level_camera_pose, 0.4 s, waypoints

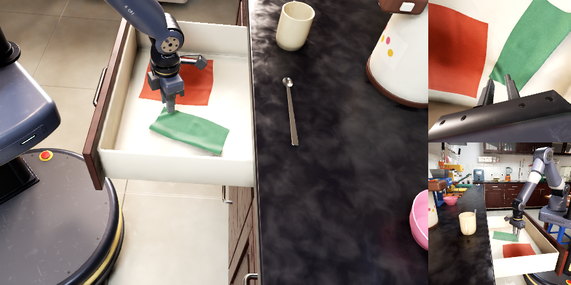R -65 736 671, 1 100 0, 44 0 -90, 26. Camera 1448, 6 80 60, 100 -8 0
R484684418501600500544500410026

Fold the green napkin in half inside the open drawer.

R484681418501600500544500410026
